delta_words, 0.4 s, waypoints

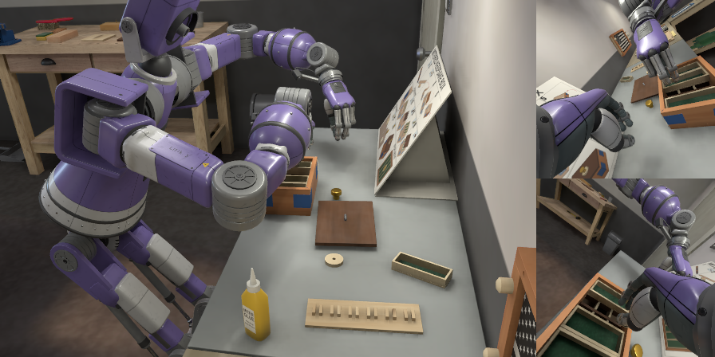R 39 541 1147, 2 100 10, 19 -10 98, 14, tips 15 33 124, 24 61 125, 7 61 125, -10 40 66. L 155 534 1266, 5 99 -16, -30 17 94, 14, tips 15 -32 125, 24 -61 125, 7 -61 125, -10 -40 66. Base. Camera 1507, -3 46 89, 100 6 0

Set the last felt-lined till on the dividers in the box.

R right 75 up 17 near 127 tipnear 1 cw 9 open 1t500501500i500499500m500500500r500500500 L right 0t500500500m500500500r500500500 B500500500
